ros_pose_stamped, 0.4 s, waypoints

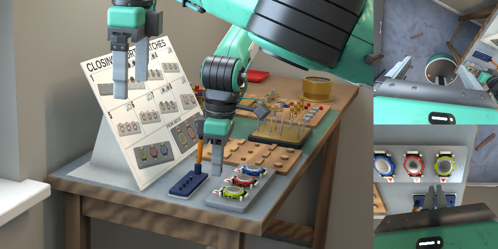R 522 -83 57, 0 0 -100, 3 100 0, 6. L 629 217 309, 0 0 -100, 0 -100 0, 110. Base. Camera 373 1141 545, 17 -94 -30, -98 -19 4
right_pose: {position: {x: 0.5218, y: -0.0829, z: 0.0570}, orientation: {x: 0.015, y: 1.000, z: -0.002, w: 0.001}}
right_gripper: {position: 0.0056}
left_pose: {position: {x: 0.6290, y: 0.2174, z: 0.3086}, orientation: {x: 1.000, y: 0.000, z: -0.001, w: 0.000}}
left_gripper: {position: 0.1100}
base: {forward: 0.0000, left: 0.0000, turn_left: 0.000}

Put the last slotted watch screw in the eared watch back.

right_pose: {position: {x: 0.5508, y: -0.0939, z: 0.0563}, orientation: {x: 0.303, y: 0.953, z: 0.000, w: 0.001}}
right_gripper: {position: 0.0078}
left_pose: {position: {x: 0.6290, y: 0.2173, z: 0.3087}, orientation: {x: 1.000, y: 0.000, z: -0.001, w: 0.000}}
